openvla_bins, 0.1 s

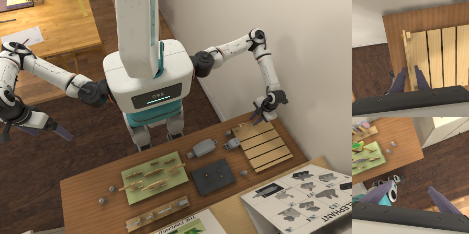R -490 71 717, -3 44 90, -99 -13 4, 128. L 460 22 1072, -2 44 90, 37 84 -40, 30. Base. Camera 1008, 3 -44 -90

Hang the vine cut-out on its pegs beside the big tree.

128 128 128 128 128 128 255 128 128 128 128 128 128 4 128 128 128
